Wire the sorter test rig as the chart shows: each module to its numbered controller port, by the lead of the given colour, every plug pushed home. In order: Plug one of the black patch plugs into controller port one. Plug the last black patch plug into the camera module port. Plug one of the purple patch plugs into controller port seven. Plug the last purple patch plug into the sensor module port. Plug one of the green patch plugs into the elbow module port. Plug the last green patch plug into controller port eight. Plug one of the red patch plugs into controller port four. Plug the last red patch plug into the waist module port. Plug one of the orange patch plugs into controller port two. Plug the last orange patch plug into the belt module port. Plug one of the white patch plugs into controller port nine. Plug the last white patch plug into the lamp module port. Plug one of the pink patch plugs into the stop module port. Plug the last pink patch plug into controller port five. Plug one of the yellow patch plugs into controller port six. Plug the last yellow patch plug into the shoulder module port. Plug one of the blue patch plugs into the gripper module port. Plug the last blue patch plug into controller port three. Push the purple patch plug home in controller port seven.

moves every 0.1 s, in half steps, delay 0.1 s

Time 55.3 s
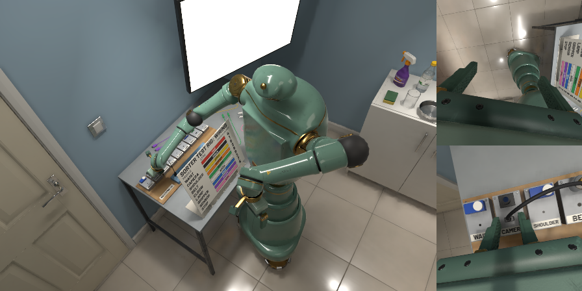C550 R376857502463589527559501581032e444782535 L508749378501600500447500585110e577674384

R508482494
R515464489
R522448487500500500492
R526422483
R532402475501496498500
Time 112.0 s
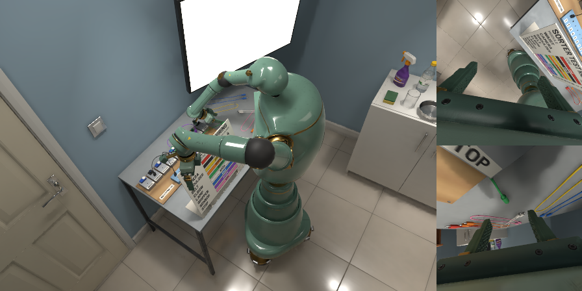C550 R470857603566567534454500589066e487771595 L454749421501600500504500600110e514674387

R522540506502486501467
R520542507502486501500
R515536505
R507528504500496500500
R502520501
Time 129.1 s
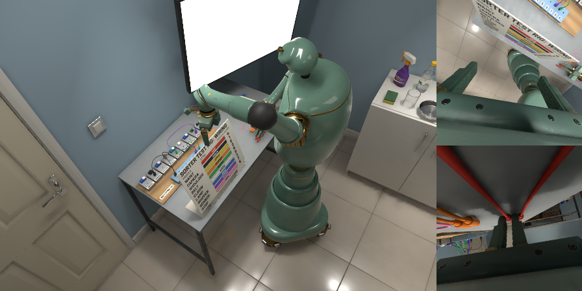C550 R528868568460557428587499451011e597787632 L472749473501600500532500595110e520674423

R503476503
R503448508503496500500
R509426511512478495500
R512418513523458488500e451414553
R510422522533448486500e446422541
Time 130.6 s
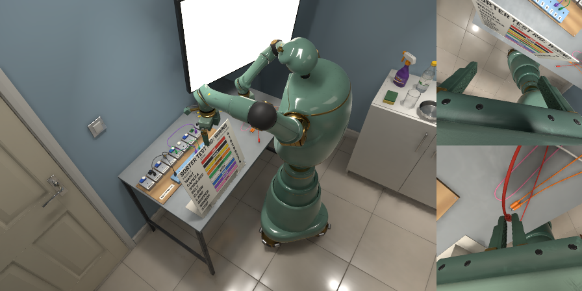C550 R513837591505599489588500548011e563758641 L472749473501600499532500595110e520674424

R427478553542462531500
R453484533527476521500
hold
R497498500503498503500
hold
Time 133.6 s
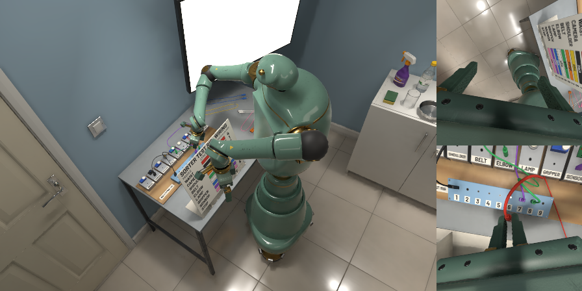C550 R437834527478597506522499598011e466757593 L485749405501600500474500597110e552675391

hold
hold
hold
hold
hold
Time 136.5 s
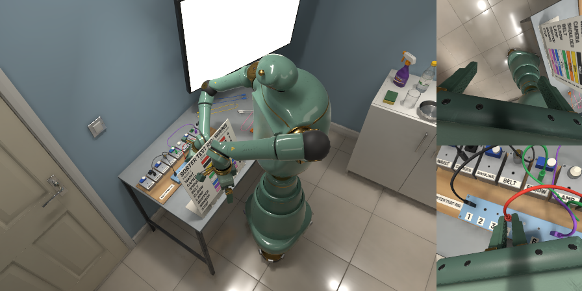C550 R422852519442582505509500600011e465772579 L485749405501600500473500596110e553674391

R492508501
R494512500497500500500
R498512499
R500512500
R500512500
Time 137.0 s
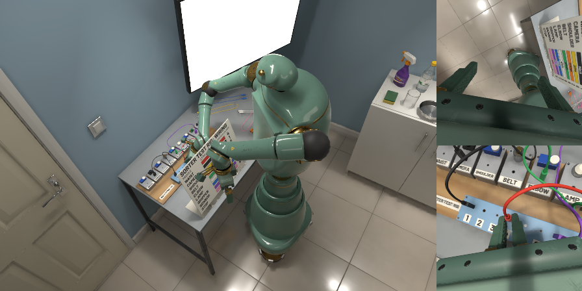C550 R421854519443582504509501600011e465773579 L485749405501600500473500596110e553674391

R501512498
R503512500
hold
R500506500
hold
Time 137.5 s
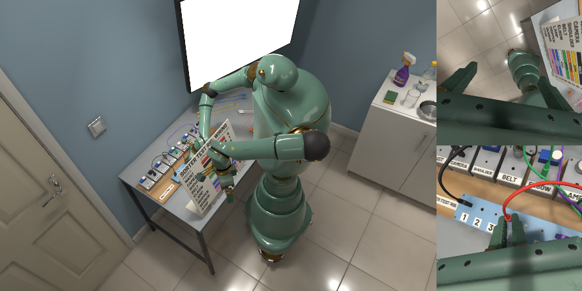C550 R421857519443582504509501600011e465774578 L485749405501600500473500596110e553674391

hold
hold
R500506500
R500512500
R500518500
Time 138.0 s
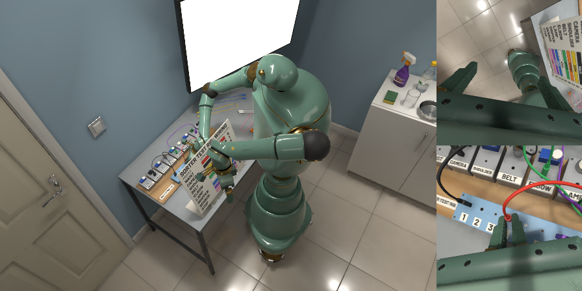C550 R421857519442582504509501600011e466774578 L485749405501600500473500596110e553674391

R500520500
R499516502
hold
hold
hold
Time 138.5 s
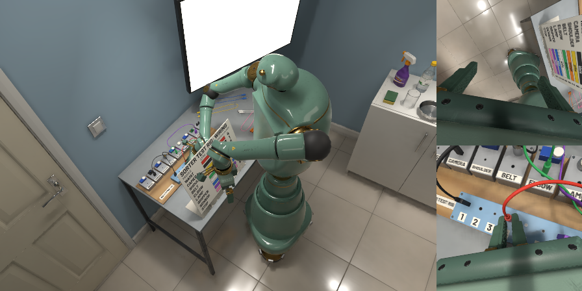C550 R421859519442581504509501600011e466775577 L486749405501600500473500596110e553674391

R500506500
R500500500500500497517
R500498500
hold
hold
hold
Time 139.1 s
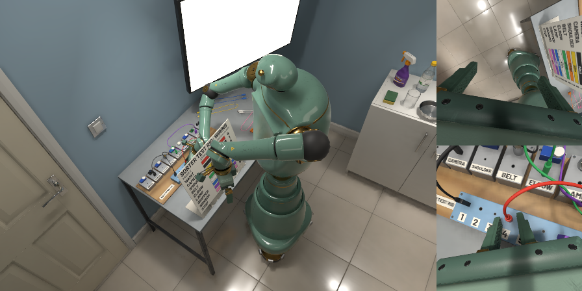C550 R421859518443582504509501600028e466775577 L485749405501600500473500596110e553674391

R499490502
R499478502
R500460500e491476511
R499442502500500500540e488468516
R488418508500500500540e489456528
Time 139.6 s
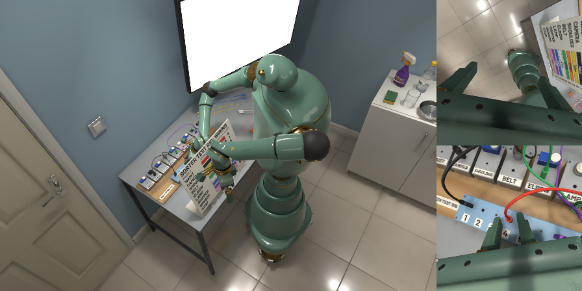C550 R421854519443582504508501600028e465773579 L485749405501600500473500596110e553674391

R479400519501500496540e488444538
R481396534499498483540e494430550
R492410543498496472531e501430554
R498442530497498479500
R501478511499500492500
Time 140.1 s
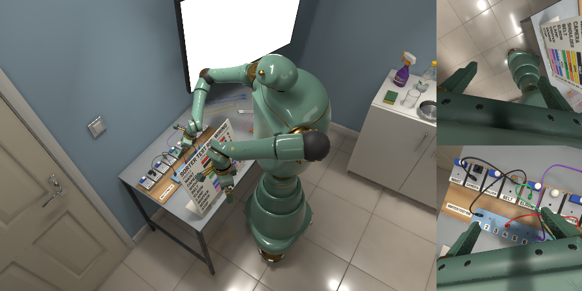C550 R417830525451587503507501600110e463757590 L485749405501600500473500596110e553674391

R500498500
hold
hold
hold
B502501500
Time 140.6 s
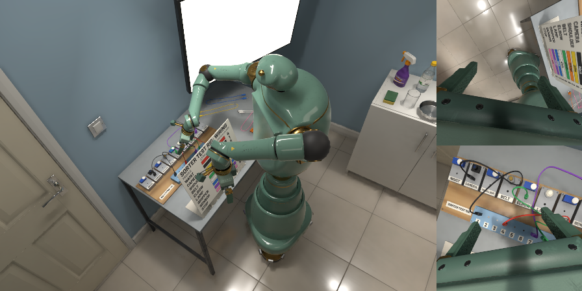C550 R417827526455589502507501600110e463755591 L485749405501600500473500596110e553674391

B506505500
B512510500
B517514500
B521518499
B524520499
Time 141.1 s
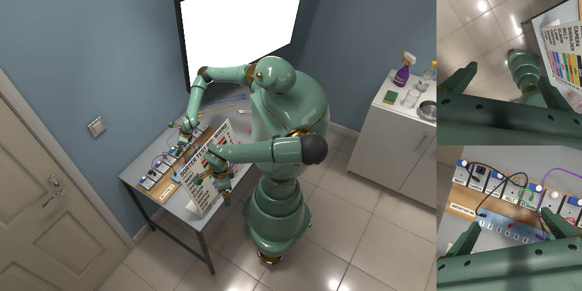C550 R414827522455589502507501600110e460755586 L482749400501600500473500596110e550674386

B524520499
B523519500
B520517500
B516513500
B510508500
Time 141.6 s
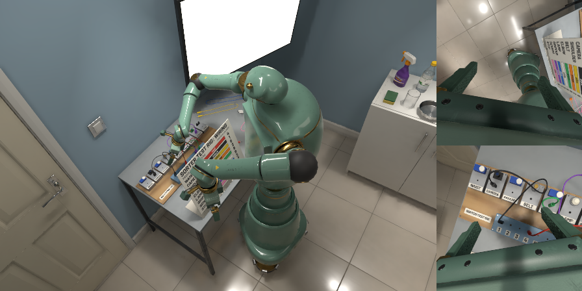C550 R405828509455589503507501600110e451755574 L472749387501600500474500596110e541674373

hold
hold
hold
hold
hold
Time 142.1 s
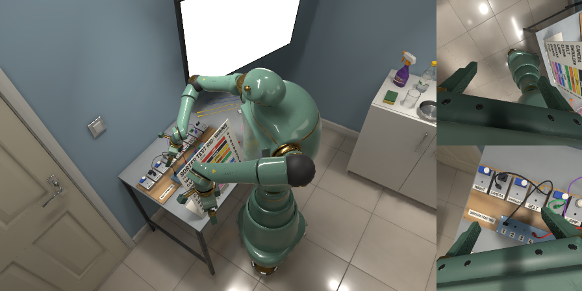C550 R403827507455589503507501600110e449755571 L471749385501600500474500596110e539674370

hold
hold
hold
hold
R542496531499498480500
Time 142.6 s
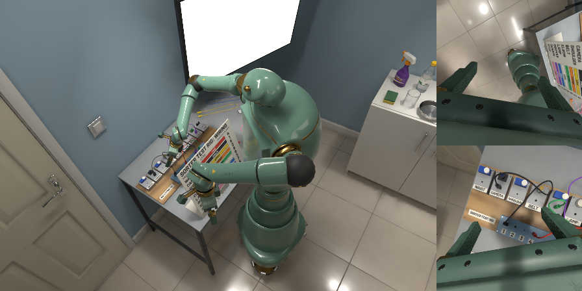C550 R403828506455589503507501600110e449755571 L471749385501600500474500596110e539674370

R584494562499494459500
R606498576498492448500
R611506573496492444500
R611508570499494441500
R613508569500494439500
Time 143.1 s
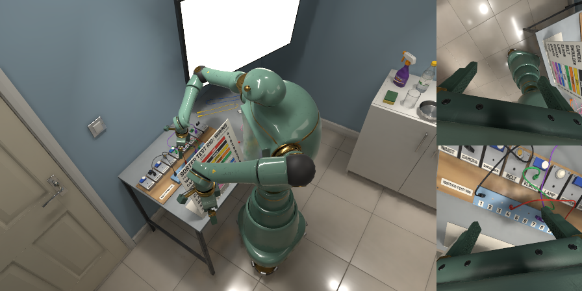C550 R423828521487599500502501600110e458750585 L471749385501600500474500596110e539674370

R613506572500492442500
R614506573500492442500
R611504573502494446500
R608502570502494452500
R597502563503494460500
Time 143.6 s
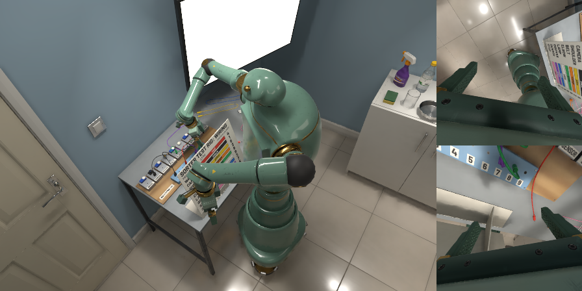C550 R449829538533595501496501600110e468748595 L471749385501600500474500596110e539675370

R580502554502496470500
R561502543502498483500
R546502532
R525502517500500497500
R510500506
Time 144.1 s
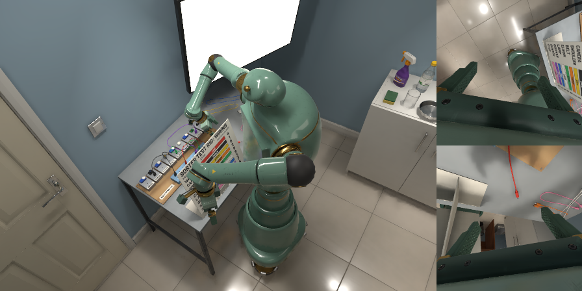C550 R471830553556583504493500600110e477746601 L471749385501600500474500596110e539675370

hold
hold
R523492510502498491460
R551488518504496483460
R577500527504496474470
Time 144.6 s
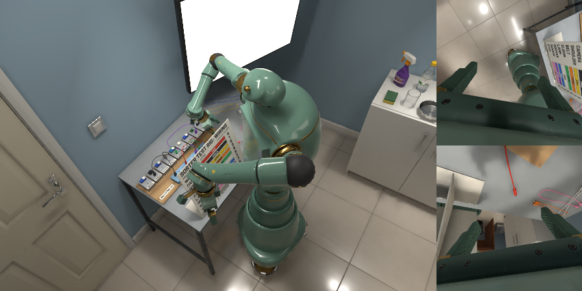C550 R473830554557582504493500600109e479746602 L471749384501600500474500596110e539674370

R589520532505496467500
R570556526503498466500e475532481
R536586513502500470500e449554458
R515590505501500477500
R504582501501500487500
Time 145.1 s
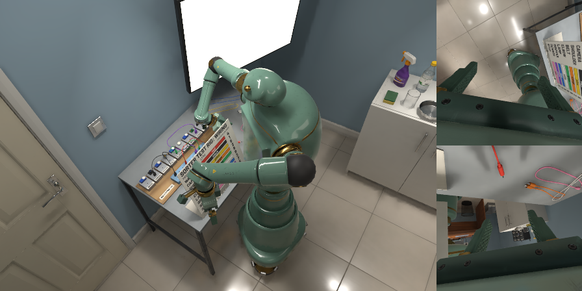C550 R492840561578562508490499600066e475753599 L471749385501600500474500596110e539674370

R502564501
R502548501500500500500
R500526500
R498510499
hold
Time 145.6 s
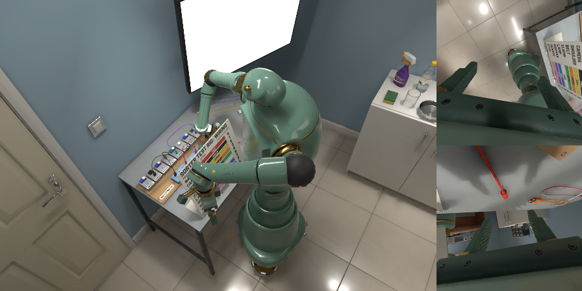C550 R493856561582556508490500600066e469764591 L471749385501600500474500596110e539674370

hold
R510512501500500503460
R520528501500500503460
R527540502500500500460
R526542501500500500488
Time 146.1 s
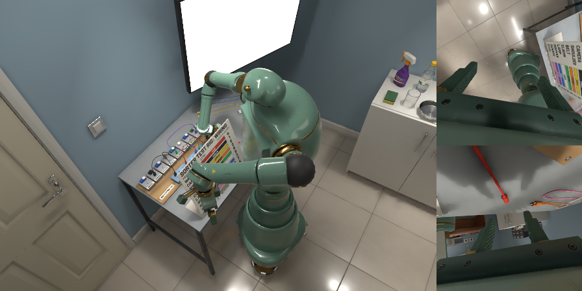C550 R495859561581558509490499599036e470766590 L471749384501600500474500596110e539674370

R517538502
R510530501
R504520501
R500514500
R500508500
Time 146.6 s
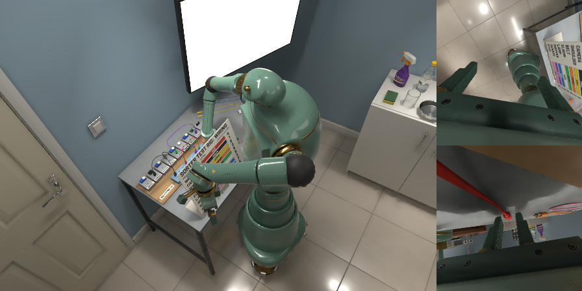C550 R499868561582557508490500599024e470772587 L471749385501600500474500596110e539674370

hold
R501502498500500503476
hold
hold
hold
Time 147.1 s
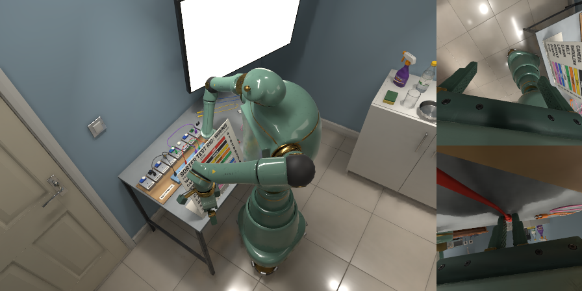C550 R498869561581558508490500599011e470772586 L471749384501600500474500596110e539674370

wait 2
R497474500
R494444500
R490410499
R489386498500500497500
R484376497500498497500
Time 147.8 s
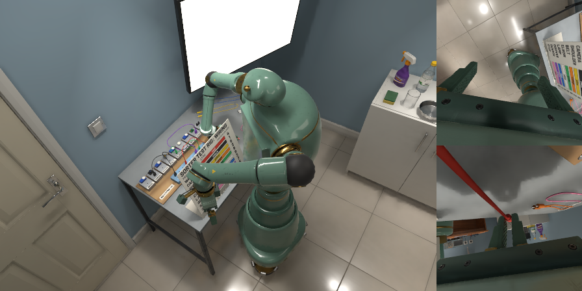C550 R498861561581559509490499599011e471764592 L471749385501600500474500596110e539674370

R479378497500498497500
R455392503500498500500
R428412509500498500500
R402446515499498502500
R384474521499496504500
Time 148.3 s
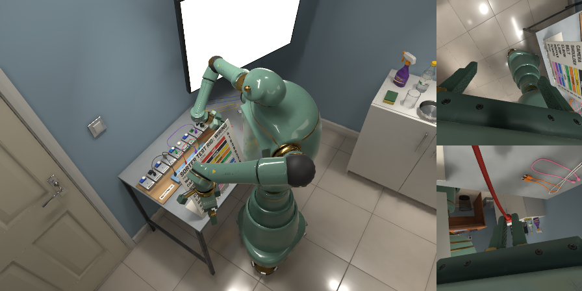C550 R486829562579560509489499599010e476749601 L471749385501600500474500596110e539674370

R375490521499496510500
R375496516499496513500e448496463
R374498502498498517500e445496457
R374496483497498521500e446502453
R382496459498496527500e450506451
